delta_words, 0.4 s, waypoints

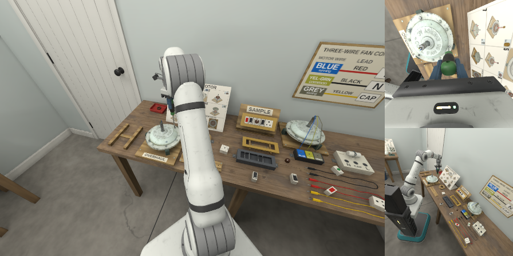R -115 480 714, 0 100 1, 40 -1 92, 31. Base. Head -35 43. Camera 706, 0 68 74, 100 0 0

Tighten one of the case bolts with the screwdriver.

R right 1 down 1 near 1 ccw 55 tipright 1 close 9 B500500500
